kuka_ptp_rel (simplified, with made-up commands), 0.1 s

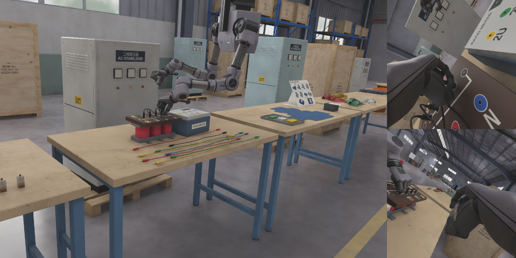R joints -3 14 113 63 -51 -45, 512 -172 285, 42 43 -80, 61 51 60, 10, tips 15 29 108, 22 64 109, 5 44 75, -11 41 66, -27 38 59. L joints 12 4 82 52 -67 -89, 537 167 139, 36 -14 -92, -24 94 -23, 0, tips 12 -40 106, 21 -44 107, 5 -47 62, -12 -43 56, -28 -41 51. Torso joints 711. Base. Camera 953 1988 552, -32 -91 -26, -95 31 7

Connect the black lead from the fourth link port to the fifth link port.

R: GRIP(9.9)
L: PTP_REL {A1 0.10, A2 0.09, A3 0.01, A4 0.06, A5 -0.08, A6 0.07}
L: GRIP(0.3)
